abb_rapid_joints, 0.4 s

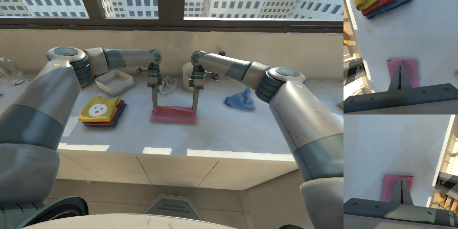R joints 89 14 -92 65 108 -103 -40, 633 -77 52, -41 -2 -91, -91 -4 41, 3. L joints 96 23 -106 71 118 -95 -42, 629 158 51, -41 -2 -91, 91 4 -41, 3. Torso joints 673. Base. Head 6 48. Camera 137 8 526, 67 7 -74, 10 -99 0
T_ROB_R: MoveAbsJ [88.8,14.2,-92.1,64.9,107.9,-102.9,-40.4], vmax, fine, tool0;
T_ROB_R: g_MoveTo 3.3;
T_ROB_L: MoveAbsJ [96.1,23.3,-106.3,71.2,117.7,-94.6,-42.1], vmax, fine, tool0;
T_ROB_L: g_MoveTo 2.8;
Set_torso [672.8];
Set_base [0.0,0.0,0.0];
Set_head [5.7,47.5];

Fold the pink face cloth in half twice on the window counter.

T_ROB_R: MoveAbsJ [86.6,9.1,-92.9,51.7,107.4,-106.0,-48.2], vmax, fine, tool0;
T_ROB_R: g_MoveTo 4.6;
T_ROB_L: MoveAbsJ [92.5,18.8,-106.3,59.1,118.2,-98.6,-48.7], vmax, fine, tool0;
T_ROB_L: g_MoveTo 4.1;
Set_base [0.0,0.1,0.0];
